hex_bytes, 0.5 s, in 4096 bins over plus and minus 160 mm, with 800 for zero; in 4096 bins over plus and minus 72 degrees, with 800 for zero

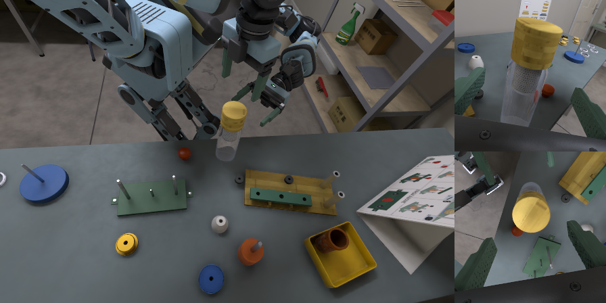R 74 339 415, -1 100 0, 68 0 -73, 87. L 126 478 468, -69 15 -71, -71 0 70, 105. Base. Camera 638, 11 83 55, 99 -13 0

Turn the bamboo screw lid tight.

8008008008008008003658D28066A28008008000B6800800800
